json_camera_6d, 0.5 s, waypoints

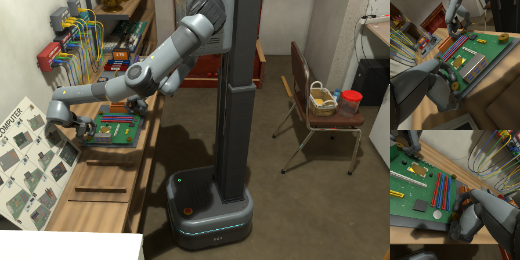R -263 -76 1510, 0 80 60, -91 -24 33, 14, tips 17 25 107, 26 68 109, 6 44 67, -13 41 60. L -447 36 1363, 0 80 60, -24 59 -77, 13, tips 18 -26 107, 26 -68 109, 6 -44 67, -13 -41 60. Base. Camera 872, 0 -80 -60
{"right": {"position": [-0.263, -0.076, 1.510], "rotation": [-0.409, 0.550, -0.728, -0.912, -0.243, 0.329], "gripper": 0.014, "thumb": [0.017, 0.025, 0.107], "index": [0.026, 0.068, 0.109], "middle": [0.006, 0.044, 0.067], "ring": [-0.013, 0.041, 0.060]}, "left": {"position": [-0.447, 0.036, 1.363], "rotation": [0.970, 0.146, -0.194, -0.243, 0.586, -0.773], "gripper": 0.013, "thumb": [0.018, -0.026, 0.107], "index": [0.026, -0.068, 0.109], "middle": [0.006, -0.044, 0.067], "ring": [-0.013, -0.041, 0.060]}, "base": [0.000, 0.000, 0.000]}

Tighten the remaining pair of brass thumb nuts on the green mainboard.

{"right": {"position": [-0.266, -0.076, 1.511], "rotation": [0.051, 0.602, -0.797, -0.999, 0.032, -0.040], "gripper": 0.014, "thumb": [0.018, 0.025, 0.108], "index": [0.025, 0.068, 0.109], "middle": [0.006, 0.044, 0.074], "ring": [-0.013, 0.040, 0.066]}, "left": {"position": [-0.445, 0.040, 1.361], "rotation": [0.974, -0.135, 0.180, 0.225, 0.579, -0.784], "gripper": 0.014, "thumb": [0.018, -0.025, 0.107], "index": [0.025, -0.068, 0.109], "middle": [0.006, -0.044, 0.074], "ring": [-0.013, -0.041, 0.066]}, "base": [0.000, 0.000, 0.000]}
